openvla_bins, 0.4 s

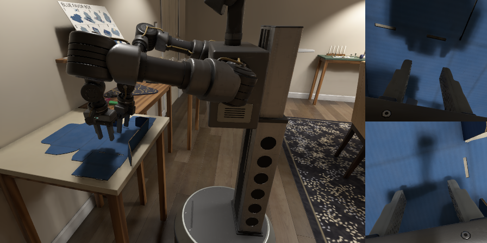R -274 26 972, -20 88 42, 21 -38 90, 59. L -308 61 854, 1 83 56, -98 -12 18, 40. Base. Camera 1242, 1 -90 -43

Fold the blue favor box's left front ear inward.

142 145 128 134 125 135 137 176 119 84 122 124 131 74 128 128 128
